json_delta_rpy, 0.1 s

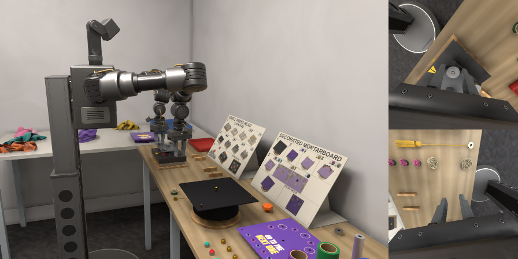R 417 -168 167, 0 0 -100, -95 -31 0, 29. L 380 236 113, 0 0 -100, 84 55 0, 38. Base. Camera 129 -1496 611, 25 94 -23, 97 -26 1

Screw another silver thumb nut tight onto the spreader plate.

{"left": {"position": {"x": -0.4, "y": 0.0, "z": 0.0}, "rotation": {"roll": 0.0, "pitch": -0.1, "yaw": 1.2}, "grip": 0.00}}
